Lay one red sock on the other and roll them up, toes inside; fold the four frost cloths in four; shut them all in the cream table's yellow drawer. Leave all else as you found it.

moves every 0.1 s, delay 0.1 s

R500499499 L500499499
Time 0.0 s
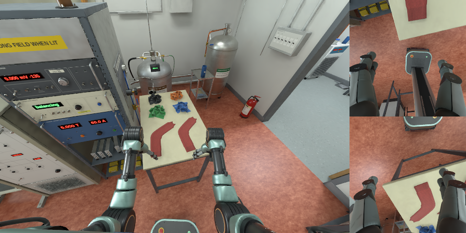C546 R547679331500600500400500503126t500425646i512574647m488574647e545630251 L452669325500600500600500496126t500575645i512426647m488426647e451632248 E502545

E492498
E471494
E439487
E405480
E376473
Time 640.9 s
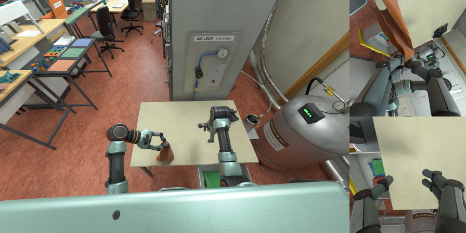C555 R551673329500600501495499600061t500460645i512539646m488538646e555629250 L485648305576564508524460589000t500505645i512498647m488499647e448630223 E497555

L499539522495491500500
L499538524496491500500
R500499499 L499537525496491499500
L499535527495490499500
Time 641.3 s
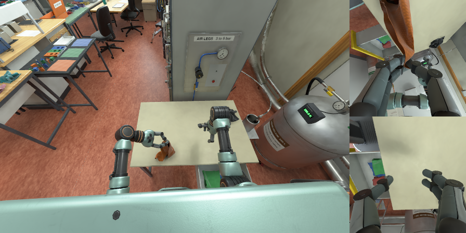C555 R551673329500600501495499600061t500460645i512539646m488538646e555629250 L485664315576564512513467594000t500505645i512498647m488499647e446631228 E497555

L499535528494489498500
L497533530494487498500
L496533531494484497500
L494531532494483497500
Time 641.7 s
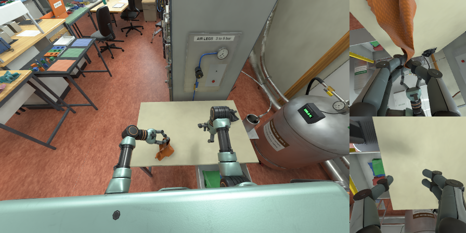C555 R551673329500600501495499600061t500460645i512539646m488538646e555629250 L484679327575563518498475597000t500504645i512498647m488500646e443630237 E497555

L494529532493483496500
L493525531493483496500
L492523529493482496500
L490521528494482496500t500477486
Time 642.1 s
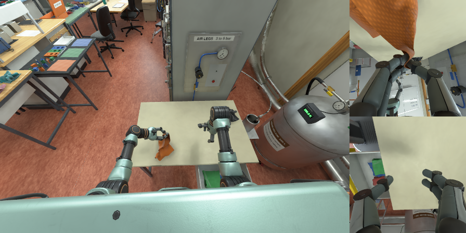C555 R551673329500600501495499600061t500460645i512539646m488538646e555629250 L482691341573561529474485595000t500504645i512498647m488500646e441628248 E497555

L489518526494483496500
L487516525494483496500
L487514524494484496500
L489510519495487497500
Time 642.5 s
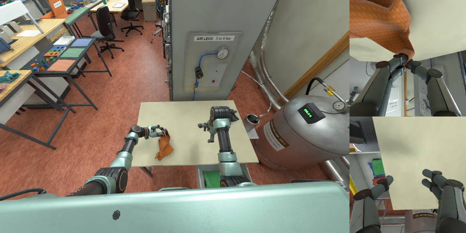C555 R551673329500600501495499600061t500460645i512539646m488538646e555629250 L477699353568560541451496587000t500504645i512498647m488500646e439624259 E497555

L492505512497490498500
L495502505498494499500
hold
hold
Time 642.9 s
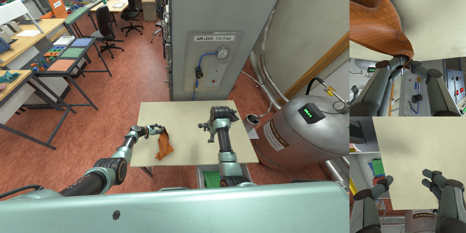C556 R551673329500600501495499600061t500460645i512539646m488538646e555629250 L473703358564560548439503579000t500504645i512498647m488500646e438621265 E497555

hold
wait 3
L500498499
hold
hold
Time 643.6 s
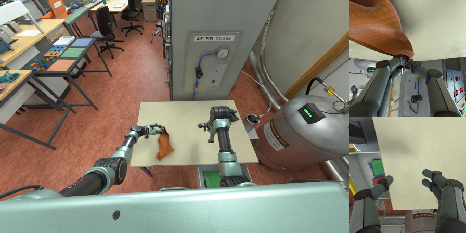C555 R551673329500600501495499600061t500460645i512539646m488538646e555629250 L473703359564560548439502579000t500504645i512498647m488500646e438621266 E497555

hold
R496502498502497502500t500508500i500492500m500492500
R491505497505494504500t500512500i500488500m500488500
R485508495507490506500t500512500i500488500m500488500
R482510494509488508500t500508500
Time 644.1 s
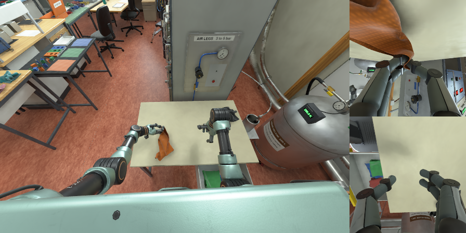C556 R548675328496600505490495599045t500468646i512531647m488531647e555630248 L473703359564560548439503579000t500504645i512498647m488500646e438621266 E497555

R481511495510488509500t500507498i500495499m500495499
R482511495510488509500t500503500i500497500m500497500
R482511495510487509500t500505499i500496499m500496499
R482512495510487509500t500513496i500490497m500490497
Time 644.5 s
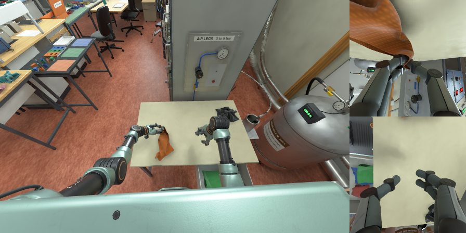C555 R540679327482597516474480594032t500476645i512525646m488524646e555631239 L473703359564560548439502579000t500504645i512498647m488500646e438621266 E497555

R481512496510488508500t500501500i500499500m500499500
R481512495510487508500t500507498i500494499m500494499
R481511495511487509500t500494503i500503502m500503502
R482511495510487509500
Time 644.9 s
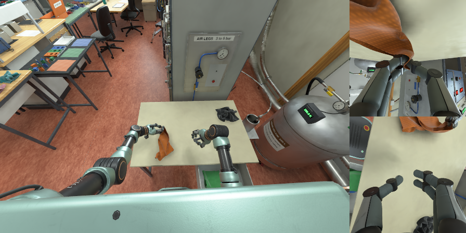C555 R532684326467591525461463584019t500483643i512519645m488519645e555631232 L473703359564560548439502579000t500504645i512498647m488500646e438621266 E497555

R482512495510488509500
R482512496510488509500
R482512496510487509500t500499500
R481512496510487509500
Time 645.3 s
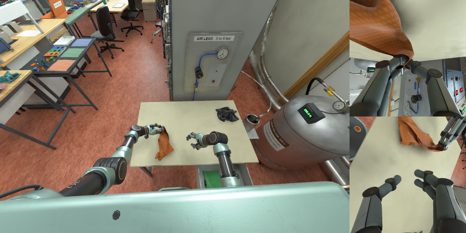C555 R524689324452582530453447570027t500477646i512522646m488522647e557631228 L473703359564560548439502579000t500504645i512498647m488500646e438621266 E497555

R481512496510487509500
R481512496510487509500
R482511496510487508500
R481512496510487508500
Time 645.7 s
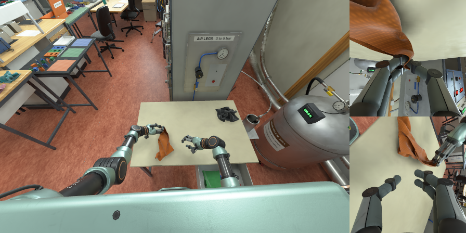C555 R516694323436571530449432553027t500477646i512522646m488522647e558631229 L473703359564560548439502579000t500504645i512498647m488500646e438621266 E497555

R481512496510487509500
R481511497510487509500
R481512496510487508500
R481512496510487508500
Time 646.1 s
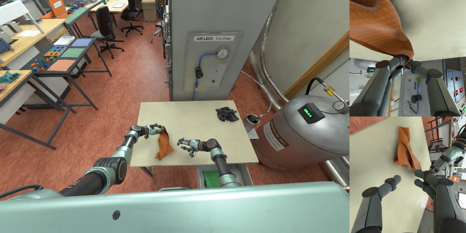C555 R508699322423558526450420533028t500477646i512522646m488522647e557631233 L473703359564560548439502579000t500504645i512498647m488500646e438621266 E497555

R481512496510487509500
R482511497510488508500
R485509497508490506500
R490506498506493504500
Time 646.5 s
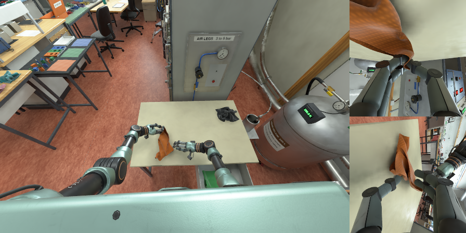C555 R500704321413546519456411513028t500477646i512522646m488522647e556630244 L473703359564560548439502579000t500504645i512498647m488500646e438621266 E497555

R495502498503496503500
hold
hold
hold
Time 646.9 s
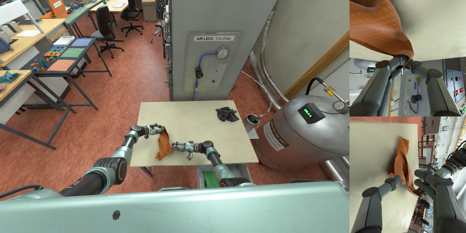C555 R498705320411542516459409507028t500477646i512522646m488522647e555629249 L473703359564560548439502579000t500504645i512498647m488500646e438621266 E497555

R500501495504500498500t500504500i500496500m500496500
R500503490508501496500t500505500i500495500m500495500
R500505484512501495500t500505500m500495500
R500506483514501494500t500502499i500499499m500498499
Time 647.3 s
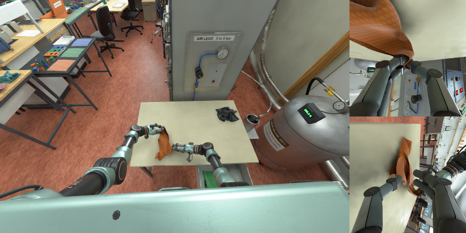C556 R498706318412544520456410501020t500481646i512518646m488518647e554630246 L473703359564560548439503579000t500504645i512498647m488500646e438621266 E497555

R499508484515501494500t500509497i500494498m500494498
R498510486515501493500t500503499i500498499m500498499
R495511488514501492500t500507498i500495499m500495499
R492511490514501492500t500509497i500492498m500492498
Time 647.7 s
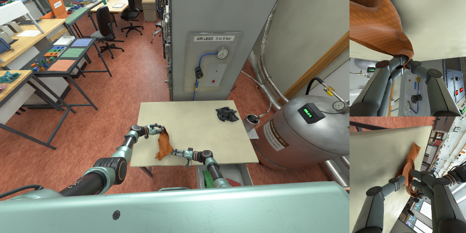C555 R498710312417546530448416484011t500486644i512515645m488514645e553631236 L473703359564560548439502579000t500504645i512498647m488500646e438621266 E497555

R490510492511501494500t500498501i500502501m500501501
R493507494508500495500t500493503i500503502m500504502
R496503497t500492503
Ri500502501
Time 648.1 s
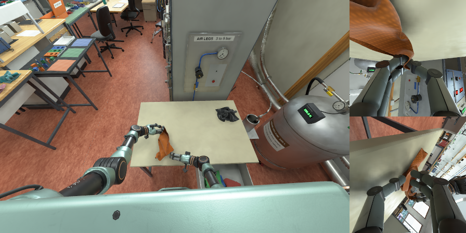C555 R495714310421549537441424473011t500486645i512514646m488514646e549631231 L473703359564560548439502579000t500504645i512498647m488500646e438621266 E497555

hold
hold
R497500504
R495501509
R493500512
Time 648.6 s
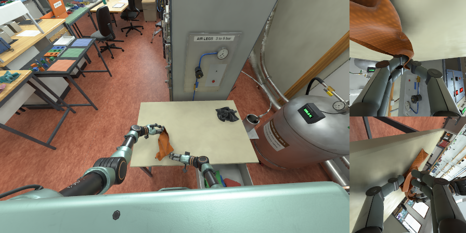C555 R494714310421549537440424473014t500484645i512515647m488515647e549630232 L473703359564560548439502579000t500504645i512498647m488500646e438621266 E497555

R493500511
R494499509500501500500
R496498507498502501500
R496495505495503503500
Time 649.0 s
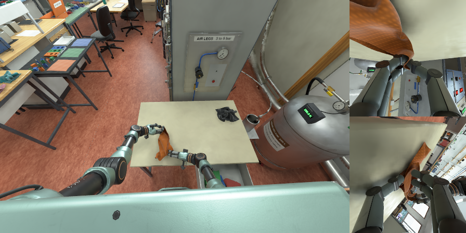C555 R492715315421549538440424473014t500484645i512515647m488515647e547630237 L473703359564560548439503579000t500504645i512498647m488500646e438621266 E497555

R496493505492504504500
R496492504490506505500
R496492504489507505500
R496494503488507506500
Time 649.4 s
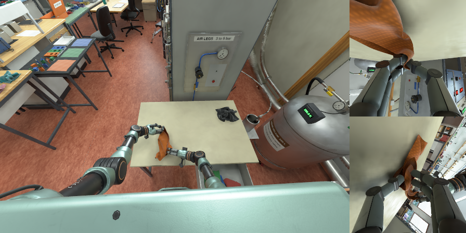C555 R490713318421548538443419484014t500484645i512515647m488515647e546630238 L473703359564560548439502579000t500504645i512498647m488500646e438621266 E497555

R497496503489507505500
R498498502493505503500
hold
hold
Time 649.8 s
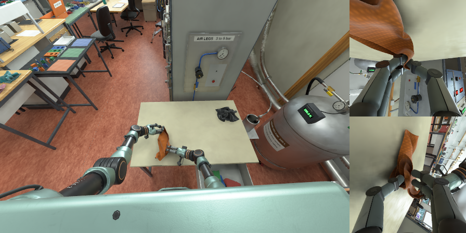C555 R488711319421549538448415501014t500484645i512515647m488515647e545630238 L473703359564560548439503579000t500504645i512498647m488500646e438621266 E497555

hold
R499501498
R497502498
R497502498
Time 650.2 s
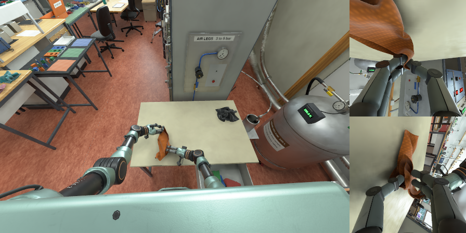C555 R488712319421549538448415502014t500484645i512515647m488515647e545630238 L473703359564560548439502579000t500504645i512498647m488500646e438621266 E497555

hold
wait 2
Rt500505500i500495500m500495500
hold
Rt500505500i500495500m500495500
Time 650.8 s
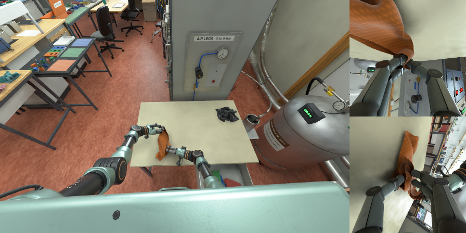C555 R487712319421549538448415502013t500484645i512515647m488514647e545630239 L473703359564560548439502579000t500504645i512498647m488500646e438621266 E497555

Rt500505500i500495500m500494500
Rt500505500i500495500m500495500
Rt500505500i500495500m500494500
Rt500505500i500495500m500494500
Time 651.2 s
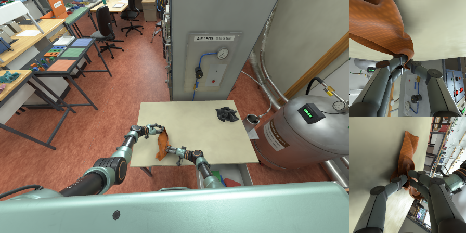C555 R487712319421549538448415502000t500491645i512509647m488508647e545630239 L473703359564560548439503579000t500504645i512498647m488500646e438621266 E497555

Rt500505500i500494500m500493500
Rt500506499i500493499m500493499
Rt500508496i500494497m500492496
Rt500518491i500487493m500484492
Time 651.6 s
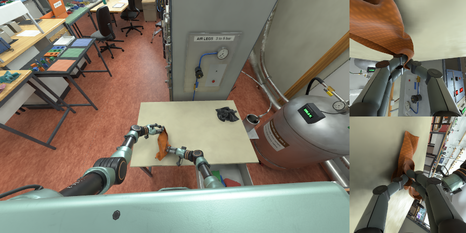C555 R487712319421549538448415502000t500492647i512505648m488506649e545630239 L473703359564560548439502579000t500504645i512498647m488500646e438621266 E497555

Rt500526485i500480489m500477488
Rt500527484i500479489m500476487
Ri500481490
hold
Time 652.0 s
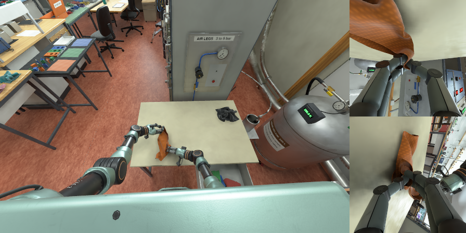C555 R487712319421549538448415502000t500494646i512500646m488506648e545630239 L473703359564560548439502579000t500504645i512498647m488500646e438621266 E497555

hold
hold
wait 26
R503493500500499501500 L500496498502503501500
R507487501499498501500 L500493496505507502500
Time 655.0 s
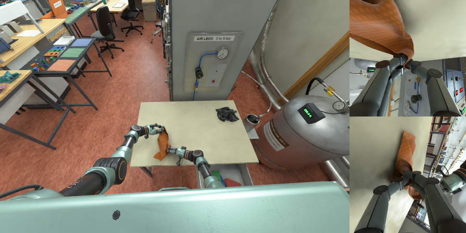C555 R487712319421549538448415502000t500494646i512500646m488506648e545630239 L473703359564560548439502579000t500504645i512498647m488500646e438621266 E497555

R511482501498497501500 L499489494508511503500
R512479501498497501500 L499487492509514503500
R514476501498497501500 L498486491509515504500
R514476501498497501500 L498485490509515504500
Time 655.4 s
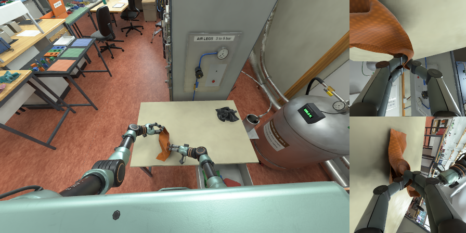C555 R492705319419548534449414502000t500494646i512500646m488506648e547630236 L473699357569558543453491588000t500504645i512498647m488499647e437622264 E497555

R514476500498496501500 L499483489511515503500
R515476499498496501500 L499482488511515503500
R515476498497496501500 L498481485511514502500
R516476498497496502500 L498478484511514502500
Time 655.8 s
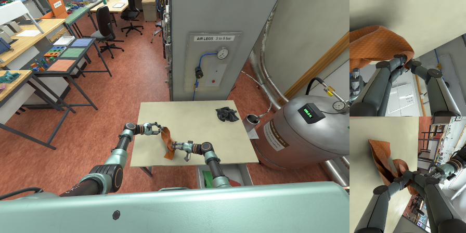C555 R498695319417549528450414502000t500494646i512500646m488506648e551631232 L472692352574556536473476593000t500504645i512499647m488499647e435624260 E497555

R516476498497496502500 L498478481511514502500
R517476497498496502500 L498477481512515502500
R516476496498495501500 L498477480512515502500
R515477495497495501500 L498476479511515502500
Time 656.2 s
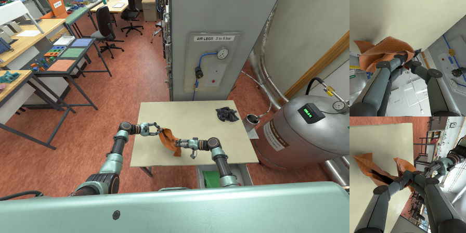C555 R504686319415548521451413503000t500494646i512500646m488506648e557631231 L471683345579553530493460591000t500505645i512499647m488498647e432627253 E497555

R514477495497496502500 L499477477511514502500
R514477495497496502500 L499478477511514502500
R513477494498496501500 L499478476512514501500
R512477494498496501500 L499478475512514500500
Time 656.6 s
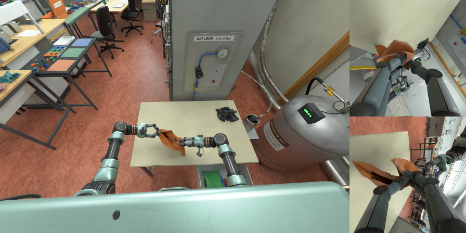C555 R510676317413547514453412503000t500494646i512500645m488506648e564631231 L471674336583552522512446584000t500505645i512499647m488498647e430628246 E497555

R511477492497496501500 L499479473512514500500
R511477491497496500500 L499480472512514500500
R510478488497495500500 L500480471512514500500
R510478487497495501500 L499480469512514500500
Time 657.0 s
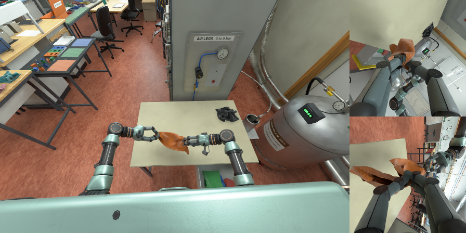C555 R514668314412548507453412504000t500494646i512500645m488506648e569630230 L471666325586549514527433570000t500504645i512499647m488498647e427629238 E497555

R510478486497496501500 L499480468513514499500
R509479485497496500500 L500480467513514499500
R509479484497496500500 L500480465513514500500
R507480484498496501500 L501481465512513500500
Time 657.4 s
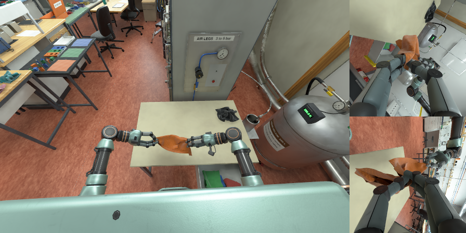C555 R518659308412547500453412505000t500494646i512500645m488506648e576629229 L471658312588548506539422550000t500504645i512499647m488498647e423629230 E497555

R506484487498497501500 L500486471509511500500
R504488490498497500500 L500490480506508499500
L500494490503504499500
hold
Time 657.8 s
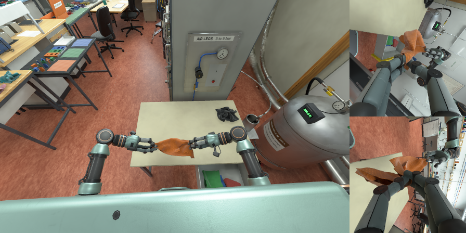C555 R520653303412547495453412506000t500494646i512499645m488506648e581627228 L471653302588547500544417535000t500504645i512499647m488498647e420629223 E497555

hold
R500499499
hold
hold
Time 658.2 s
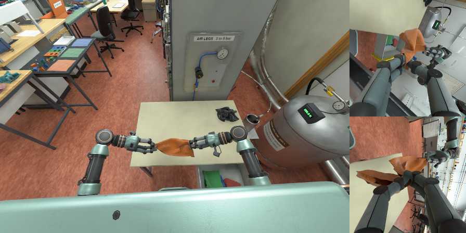C555 R521653303412547494453412506000t500494646i512499645m488506648e582627227 L471652301588547500544417535000t500504645i512499647m488498647e419628222 E497555

L500500499
hold
hold
hold
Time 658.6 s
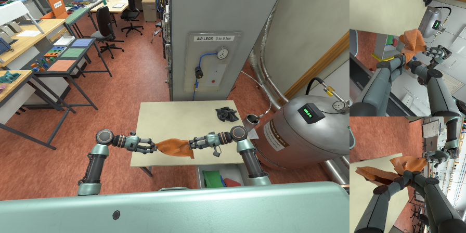C555 R521653303412547494453412506000t500494646i512499645m488506648e582627227 L471653301588547500544417535000t500504645i512499647m488498647e419628222 E497555

hold
hold
hold
hold
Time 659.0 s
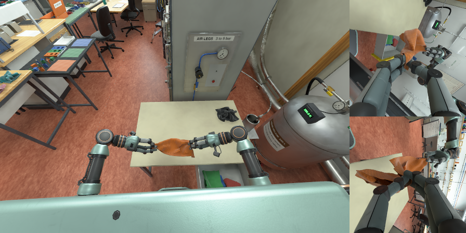C555 R521653303412547494453412505000t500494646i512499645m488506648e582627227 L471653301588547500544417535000t500504645i512499647m488498647e419628222 E497555

hold
hold
hold
hold
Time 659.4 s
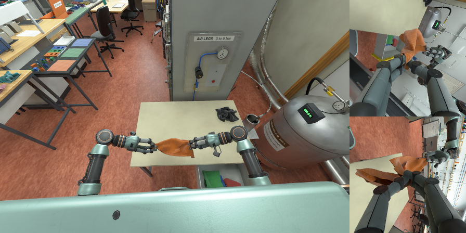C555 R521653303412547494453412505000t500494646i512499645m488506648e582627227 L471653301588547500544417535000t500504645i512499647m488498647e419628222 E497555

hold
R502499499
R503499499t500521489i500489494m500480490
R504499499t500517492i500492496m500483493
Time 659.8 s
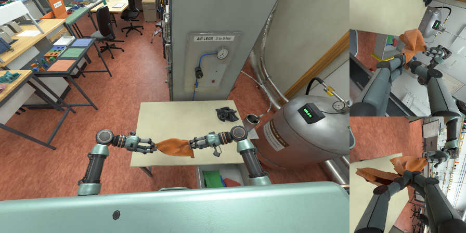C555 R521653303412547494453412505000t500494646i512499645m488506648e582627227 L471653301588547500544417535000t500504645i512499647m488498647e419628222 E497555

R504499499t500514493i500494497m500486494
R505499499t500512495i500496498m500487495
R505500499t500510495i500497498m500489495
R505500499t500509496i500498499
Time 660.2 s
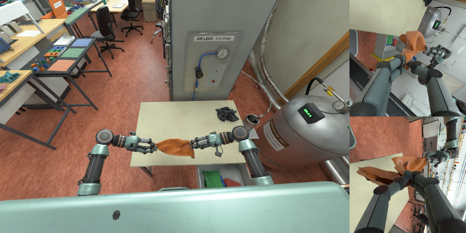C555 R523653303412547495453412505000t500494646i512500646m488506649e584626228 L471653301588547500544417535000t500504645i512499647m488498647e419628222 E497555

R505499499t500508496m500490496
Rt500507497i500498499
Rm500491496
Ri500499499
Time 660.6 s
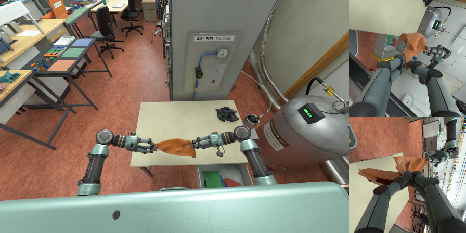C555 R524653303412547494453412505000t500494646i512500646m488506649e586625228 L471653301588547500544417535000t500504645i512499647m488498647e419628222 E497555

hold
Ri500499500
Rt500506498
hold
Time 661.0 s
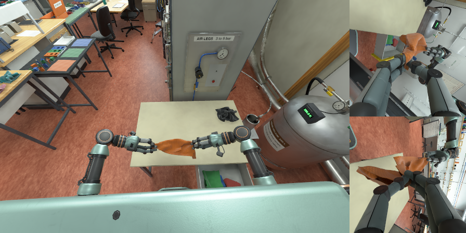C555 R524653303412547494453412506000t500494646i512501646m488506649e586625228 L471653301588547500544417535000t500504645i512499647m488498647e419628222 E497555

Rm500492497
Rt500506497
hold
hold
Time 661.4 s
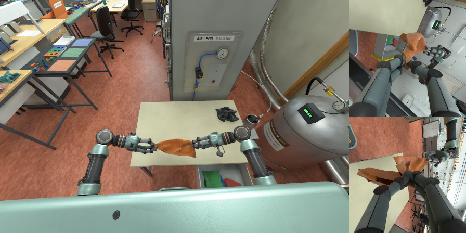C555 R524653303412547494453412506000t500494647i512501646m488506649e586625228 L471653301588547500544417535000t500504645i512499647m488498647e419628222 E497555

hold
hold
R502499499
R503499499
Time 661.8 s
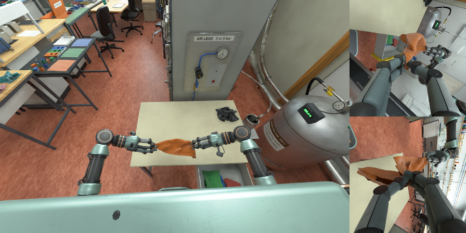C555 R524653303412547494453412506000t500494647i512500646m488506649e586625228 L471653301588547500544417535000t500504645i512499647m488498647e419628222 E497555

R504500499
R503500499
R503499499
R503499499
